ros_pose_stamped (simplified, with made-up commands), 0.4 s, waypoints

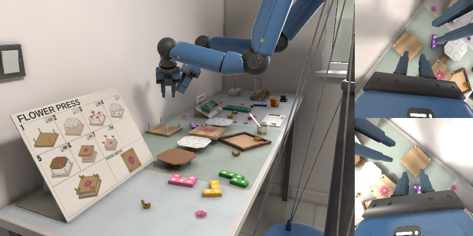R 549 203 189, 22 45 -87, 90 -44 1, 30. L 533 297 187, 34 -36 -87, -72 -69 0, 30. Base. Camera -347 1221 443, 64 -71 -27, -75 -67 -2
right_pose: {position: {x: 0.5493, y: 0.2033, z: 0.1885}, orientation: {x: -0.819, y: -0.512, z: -0.221, w: 0.135}}
right_gripper: {position: 0.0302}
left_pose: {position: {x: 0.5326, y: 0.2973, z: 0.1872}, orientation: {x: 0.889, y: -0.379, z: 0.236, w: 0.101}}
left_gripper: {position: 0.0296}
base: {forward: 0.0000, left: 0.0000, turn_left: 0.000}

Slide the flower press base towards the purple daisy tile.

right_pose: {position: {x: 0.5492, y: 0.2040, z: 0.0924}, orientation: {x: -0.819, y: -0.512, z: -0.221, w: 0.135}}
left_pose: {position: {x: 0.5329, y: 0.2969, z: 0.0916}, orientation: {x: 0.889, y: -0.378, z: 0.236, w: 0.101}}
base: {forward: 0.0002, left: 0.0002, turn_left: 0.000}
